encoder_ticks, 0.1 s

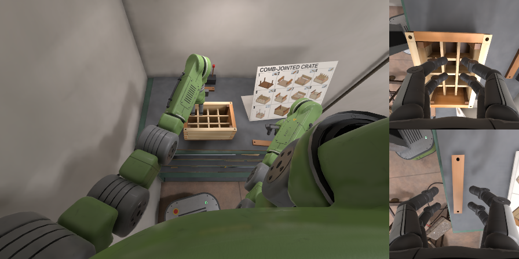R joints 52 -32 76 58 135 126 103, 298 -469 89, 0 -2 -100, 94 -34 1, 58, tips 18 -37 147, 18 37 147, -18 37 147, -18 -37 146. L joints -37 34 32 38 133 130 -24, 526 -131 160, 0 -1 -100, 97 -24 0, 25, tips 18 21 146, 18 -21 146, -18 -20 146, -18 20 147. Torso joints 842. Base. Head -15 62. Camera 85 4 790, 46 -13 -88, -26 -97 1
2637,1686,2908,2703,3587,3485,3222,58,18,-37,147,18,37,147,-18,37,147,-18,-37,146,1625,2433,2411,2476,3556,3532,1774,25,18,21,146,18,-21,146,-18,-20,146,-18,20,147,842,0,0,2048,1879,2750

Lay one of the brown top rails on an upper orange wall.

2640,1691,2905,2698,3588,3485,3219,58,18,-37,147,18,37,147,-18,38,147,-18,-37,146,1623,2439,2406,2472,3556,3530,1777,25,18,21,146,18,-21,146,-18,-20,146,-18,20,147,842,1,-2,2048,1877,2749
